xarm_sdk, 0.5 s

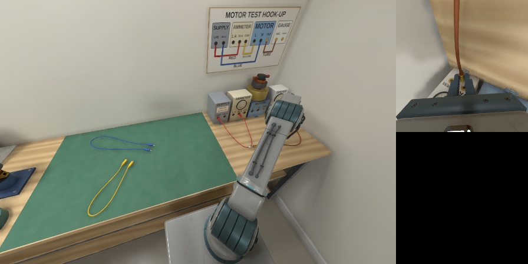R 577 -640 64, 50 -49 -71, 0 82 -57, 12. Base. Camera 2 126 609, 69 -21 -70, -29 -96 0
arm.set_servo_cartesian([576.8, -639.9, 64.0, -141.4, 24.2, -161.9])
arm.set_gripper_position(91)
base.move(0.0, 0.0, 0.0)

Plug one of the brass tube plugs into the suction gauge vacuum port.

arm.set_servo_cartesian([587.3, -640.1, 62.0, -141.4, 24.2, -162.4])
arm.set_gripper_position(0)
